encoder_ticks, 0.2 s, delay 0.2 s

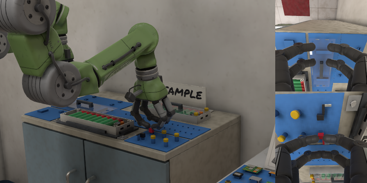R joints 1 -16 24 98 140 119 49, 439 -201 22, 17 0 -99, 1 100 0, 6, tips 18 -11 131, 18 11 131, -18 5 128, -18 -5 129. L joints 8 -2 41 68 129 136 -60, 507 260 67, 0 0 -100, 100 -1 0, 21, tips 18 19 130, 18 -19 130, -18 -18 130, -18 18 130. Torso joints 808. Base. Camera -505 -939 427, 74 63 -24, 64 -77 -4
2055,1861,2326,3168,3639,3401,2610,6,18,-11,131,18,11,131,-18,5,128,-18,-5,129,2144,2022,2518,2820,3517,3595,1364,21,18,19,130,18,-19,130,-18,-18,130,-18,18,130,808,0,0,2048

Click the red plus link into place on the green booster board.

1944,1860,2360,3185,3570,3483,2668,0,18,0,124,18,-5,121,-18,-6,121,-18,6,121,2144,2022,2518,2820,3517,3595,1364,21,18,18,130,18,-18,130,-18,-18,130,-18,18,131,808,0,0,2048
